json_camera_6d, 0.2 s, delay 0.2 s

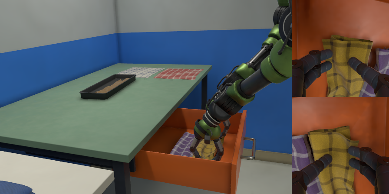R 300 156 1209, 5 96 28, 89 8 -45, 26, tips 0 -23 146, 12 21 147, -12 21 147. L 215 224 999, 5 96 28, -96 -3 29, 26, tips 0 22 145, 12 -21 146, -12 -21 147. Base. Camera 1204, -5 -96 -28
{"right": {"position": [0.300, 0.156, 1.209], "rotation": [0.453, -0.277, 0.848, 0.890, 0.083, -0.448], "gripper": 0.026, "thumb": [0.000, -0.023, 0.146], "index": [0.012, 0.021, 0.147], "middle": [-0.012, 0.021, 0.147]}, "left": {"position": [0.215, 0.224, 0.999], "rotation": [-0.287, 0.285, -0.915, -0.957, -0.034, 0.289], "gripper": 0.026, "thumb": [0.000, 0.022, 0.145], "index": [0.012, -0.021, 0.146], "middle": [-0.012, -0.021, 0.147]}, "base": [0.000, 0.000, 0.000]}

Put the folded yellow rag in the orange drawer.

{"right": {"position": [0.300, 0.173, 1.215], "rotation": [0.453, -0.276, 0.848, 0.890, 0.084, -0.448], "gripper": 0.027, "thumb": [0.000, -0.022, 0.146], "index": [0.012, 0.021, 0.147], "middle": [-0.012, 0.021, 0.147]}, "left": {"position": [0.215, 0.241, 1.004], "rotation": [-0.287, 0.285, -0.914, -0.957, -0.035, 0.289], "gripper": 0.026, "thumb": [0.000, 0.022, 0.145], "index": [0.012, -0.022, 0.147], "middle": [-0.012, -0.021, 0.146]}, "base": [0.000, 0.000, 0.000]}
